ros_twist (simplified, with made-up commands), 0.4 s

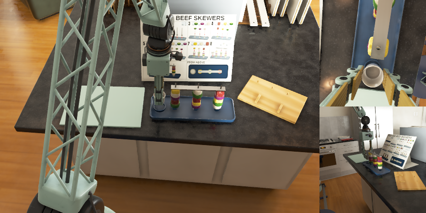R 631 -169 88, -1 0 -100, -100 -3 1, 48. Camera -220 -251 1018, 65 6 -76, 9 -100 -1

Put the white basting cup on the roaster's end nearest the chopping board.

twist: {linear: {x: -0.001, y: -0.001, z: -0.019}, angular: {x: 0.00, y: 0.00, z: 0.00}}
gripper: {position: 0.044}
